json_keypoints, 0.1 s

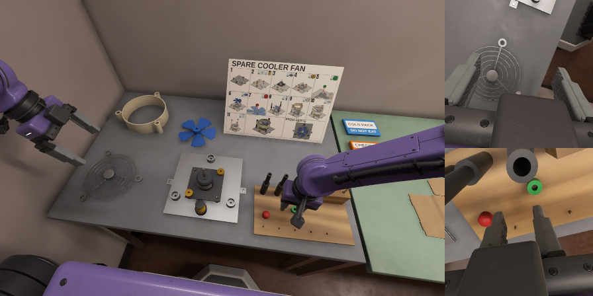R 364 -170 74, 1 1 -100, -13 -99 -1, 36. L 381 396 273, 6 -37 -93, -99 -17 1, 94. Base. Head 8 54. Camera 122 10 681, 58 8 -81, 13 -99 0
{"right": {"points": [363.5, -170.7, 193.8, 368.0, -142.1, 74.0, 360.9, -197.9, 73.6]}, "left": {"points": [374.1, 440.2, 384.1, 324.9, 386.0, 273.2, 437.3, 405.2, 272.6]}, "base": [0.0, 0.0, 0.000], "head": [0.134, 0.942]}

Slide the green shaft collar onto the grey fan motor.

{"right": {"points": [375.5, -197.2, 171.7, 375.8, -169.5, 51.6, 375.1, -225.8, 51.8]}, "left": {"points": [374.6, 440.6, 384.1, 325.3, 386.5, 273.2, 437.7, 405.6, 272.6]}}
